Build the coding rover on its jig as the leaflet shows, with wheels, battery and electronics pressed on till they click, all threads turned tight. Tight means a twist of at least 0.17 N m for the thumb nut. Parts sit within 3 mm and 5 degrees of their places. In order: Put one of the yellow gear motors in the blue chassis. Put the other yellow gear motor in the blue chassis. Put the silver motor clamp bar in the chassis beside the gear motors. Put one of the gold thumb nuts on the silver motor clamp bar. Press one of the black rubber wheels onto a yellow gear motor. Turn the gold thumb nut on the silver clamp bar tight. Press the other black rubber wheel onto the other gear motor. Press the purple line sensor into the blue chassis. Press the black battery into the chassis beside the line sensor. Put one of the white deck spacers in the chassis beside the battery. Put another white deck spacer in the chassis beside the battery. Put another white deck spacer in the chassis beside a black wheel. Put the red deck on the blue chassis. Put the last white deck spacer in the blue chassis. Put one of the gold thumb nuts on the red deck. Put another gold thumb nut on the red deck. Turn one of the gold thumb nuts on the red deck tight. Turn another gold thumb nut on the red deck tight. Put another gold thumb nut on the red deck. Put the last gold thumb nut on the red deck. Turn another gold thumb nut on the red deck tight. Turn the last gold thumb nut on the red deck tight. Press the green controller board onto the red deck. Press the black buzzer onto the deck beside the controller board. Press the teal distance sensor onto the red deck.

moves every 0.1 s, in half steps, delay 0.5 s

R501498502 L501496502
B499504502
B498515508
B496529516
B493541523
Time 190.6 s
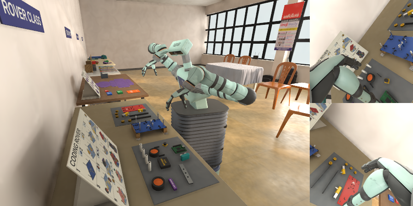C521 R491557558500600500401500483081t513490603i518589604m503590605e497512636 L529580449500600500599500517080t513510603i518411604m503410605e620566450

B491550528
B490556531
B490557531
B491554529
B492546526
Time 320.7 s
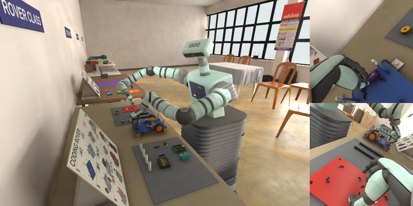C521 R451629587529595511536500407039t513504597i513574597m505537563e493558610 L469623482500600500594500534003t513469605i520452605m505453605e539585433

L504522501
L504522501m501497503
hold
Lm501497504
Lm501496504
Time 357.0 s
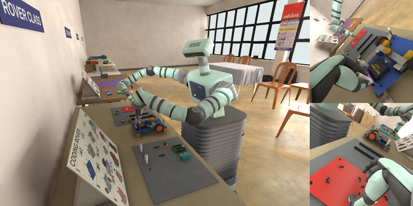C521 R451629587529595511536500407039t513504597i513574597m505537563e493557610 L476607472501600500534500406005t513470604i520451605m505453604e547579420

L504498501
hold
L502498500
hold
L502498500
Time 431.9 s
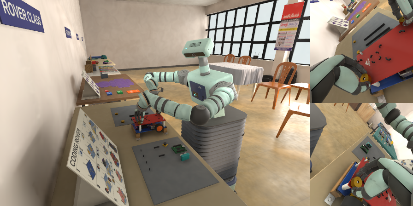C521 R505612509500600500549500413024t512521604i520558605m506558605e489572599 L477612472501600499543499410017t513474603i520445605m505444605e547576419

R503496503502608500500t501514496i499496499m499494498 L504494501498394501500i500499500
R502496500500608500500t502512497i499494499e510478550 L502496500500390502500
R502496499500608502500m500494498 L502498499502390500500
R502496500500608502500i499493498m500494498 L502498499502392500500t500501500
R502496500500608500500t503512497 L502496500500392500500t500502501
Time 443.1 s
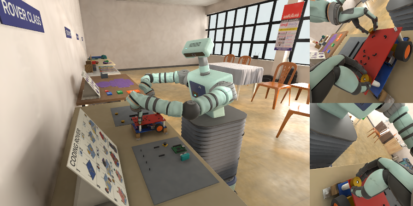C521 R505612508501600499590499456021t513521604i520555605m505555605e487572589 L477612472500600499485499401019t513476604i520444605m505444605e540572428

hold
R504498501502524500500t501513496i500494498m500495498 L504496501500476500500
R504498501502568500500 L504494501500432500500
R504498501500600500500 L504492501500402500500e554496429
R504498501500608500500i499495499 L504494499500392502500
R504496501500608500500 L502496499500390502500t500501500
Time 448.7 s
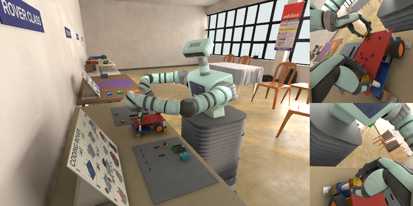C521 R505612508501600500586499449022t513521605i520555605m505556605e488570592 L477612472500600499492499400019t514475604i520443605m505443605e542572424

R504498501500608500500 L502498500502392500500t499503501i500499501
R502496499498608501500 L502496500500392500500t499501500m500499500
R502496499500610502500t504512497 L501496502500390502500t500495500i500502500m500501500
R502496499501610502500t502506499i500497500m500497499 L502496500500390502500t500490498i499504499m500504499
R502496499501608502500t500501500i500500501m499500500 L500498498500390502500t500499501i500503500m501501501
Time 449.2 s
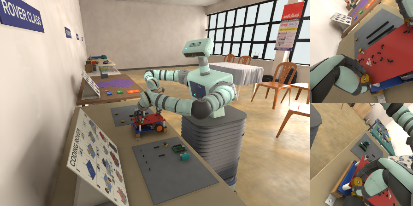C521 R506613509500600501502501400018t511524604i520554605m505555605e490561603 L477611472501600499580499440023t514477604i520442605m505441605e553563413

R502494499501584504500t500499500i500501500m500501500 L502500499498414501500t499502501i500501500m501504501
R502494499503540505500t500499500i500502500m500502500 L502498500498460500500i500499500m500503501
Rt500498500 Lt501496499i500502500m500501500
Ri500502500m500501500 Lt501491497i499505499m500502498
Lt501490497m500502498
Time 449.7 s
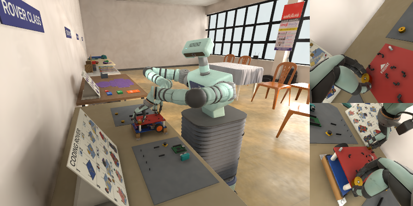C521 R506613508502600500415501448019t511524604i520555605m506555605e488551581 L477612472501600501592499539019t513474604i520442605m505443604e543553425

Rt501499500 Lt501495499i500503499m500501499
Rt501498500 Lt501495499i500504499
Ri500501500m500501500 L500496502t502493498m500502499
Rt501498500 Lt502492498
Lt502491498i499504499
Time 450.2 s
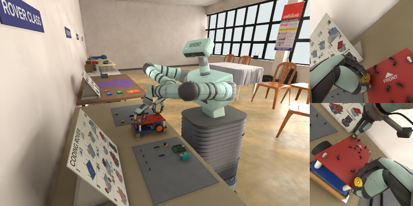C521 R506612508500600500404500473024t511522604i520558605m505558605e489546574 L477612472500600500578500563018t512475604i520443605m506445605e540551429

Ri500501500 Lt502490497i499505498m500503499
R501498502 Lt502488496
R501498502500492500500 L502496500500506500500t503488496i499506498
R502496500498454500500 L501496502500546500500t503487497m499504499
R504494501499414498500 L501496502500588500500t503488497i499507499
R501494502500396500500 L501496502502604500500m500504499
R501496504500390502500 L501496502502608500500
R501498504500390500500 L501498502500610502500
R500498502499390498500 L501498502500610502500
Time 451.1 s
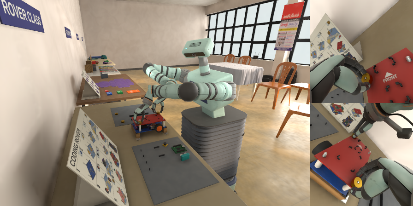C521 R506612508500600500406500466027t512520604i520559605m505559605e488550579 L477612472501600500582499557017t512474604i520444605m506445604e542553426

R500496502497390497500 L501498502500610500500
R500496502496390499500t500502500i500498500m500498500 L501496504500610500500
R500496500496392499500t501503500m500499500 L503496505500610500500
R502496499499392498500t500501500m500499500 L503498505500610500500t501491497i500505498m500503499
R504498501500390500500t500501500i500495500m500496500 L505498505500610500500t500497500i500502500m500501500
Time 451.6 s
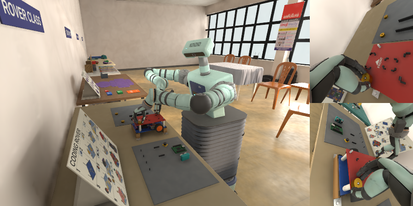C521 R506612508500600502478502402027t512520604i520559605m505559605e490562602 L477612472501600499592499462017t512474604i520444605m505445605e553564413

R504500501500406500500t500499500 L505496503500596500500t500500499i500499500m500499500
R504500501500484500500t500501500i499500500m500501500 L505494503500518500500t500501500i500498500m500498500
R504498501500566502500t500505499i499499499m500499499 L506492501496434499500i500497500m500497500e534494453
R504496501500602502500t501511498i499496499m500497499 L506492501496400501500t500501500i500496500m500497500e551482434
R504496501500610500500t501514496i499494498m500494498 L506496501498392501500t501501500i500498500
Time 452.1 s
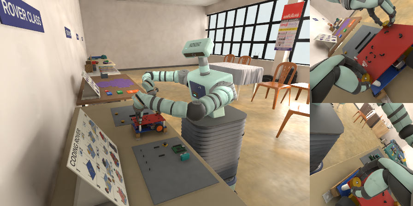C521 R505612508500600500573500432025t513520604i520557605m505558605e488569593 L476612472500600500514500401017t512475604i520444605m505446604e543572424

R504498501500610500500t503514497 L504498499500390500500
R504498501500608500500i500495499e506470518 L502498499500392500500t500502500
R506496501500608500500i500494499 L502496500500394502500t500502500m500499500
R506496499498610500500 L501496502501392502500t500501500i500503500m500501501
R505496497498610501500m499495499 L502496500502390500500t501496499i500502500m500501500
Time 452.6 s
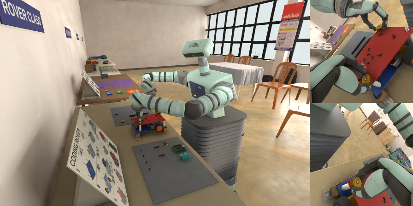C521 R505612508500600500552501415019t511522604i519554605m505554604e489565601 L477611473501600499540499408023t512477604i520441605m505443605e550568416

R505496497498610501500t504509498i499495499m500496499 L502496500500390500500t500498500m500501500
R505496497500610502500t501503500i500498500m500499500 L502498500498390501500t500498500i500503500m500502500
R504494499501594504500t500499500i500501500m500501500 L502500499498406501500t500497500i500502500m500502500
R504492499499516504500t500499500i500501500m500501500 L502498499498484500500t501492498i500504499m500504499
R505492497500434500500t501498500i500502500m500502500 L502498500498566500500t501488497i499505499m500506498
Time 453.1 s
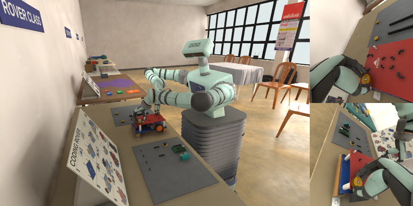C521 R505613509501600501453501412017t510524604i520554605m506554604e488558595 L477611473501600501599499488025t512479604i520442605m505442605e549556417

R502494500500400500500t501498500i500503500m500502500 L502498500498602500500i499506498
R500496502500392502500m500501499 L502498500498610500500t500488497i499507498m500506498
R501498502500390502500 L502498500500610500500
R501498502500390500500i500501500 L502498500502610500500
R500496500498390500500t501499500i500501500m500501501 L502498500502610500500
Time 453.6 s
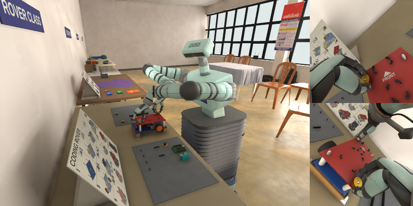C521 R506612508501600500414501450021t509523604i520555606m505556605e487554585 L477612473501600501591499542019t513475604i520444605m505444605e545553422

R499496498499392498500t503501500i500499500m500499501 L500496500502608500500
R500496500499392498500m500499501 L500498500502608500500
R502498500498390500500t502503500i500496499 L501498502501610502500t501492498i499505499m500505499
R502500500498390500500t500504500i500495500m500496500 L503498503500610500500t500497500i500501500m500501500
R504502499500406500500t500503500i499497500m500499500 L503496503500594500500t499500500i500499500m500499500
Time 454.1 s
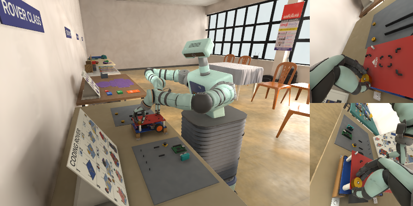C521 R506612509499600501499501400025t510521604i520558606m505558604e490562603 L477612472501600499582498443017t513474604i520445605m505444605e552563413

R504500501500484500500t500507498i499496499m500497499 L503494503500518500500t499501500i500498500m500498500e487514521
R504498501501566502500t501513496i499495498m500496498 L504492501498436500500t499501500i500497500m500497500
R504498501501600502500m500495498 L506492501496398501500t499501499i500497500m500497500
R504498501500608500500t501513496i499493498m500494498 L504496499498392501500i500499500m500499500
R504498501500608500500 L502498499500392500500
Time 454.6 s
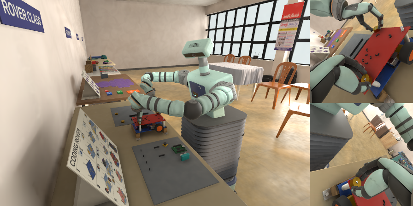C521 R505612508501600499585499447021t513522604i521555605m505556605e487570589 L477612472501600500494500400019t513476605i520445605m505445605e540571427

R504498501500606500500t503512497i499494499 L502498500502390500500t500502500
R504498501500608500500 L502496500501392502500i500499500m500499500
R504496499500608500500 L502496500500392502500t501500500i500501500m500501500
R502496499500610502500 L502496500500390500500t501496500m500502500
R502498499501610502500t504509498i499496499m500495499 L502496500500390500500t500499500
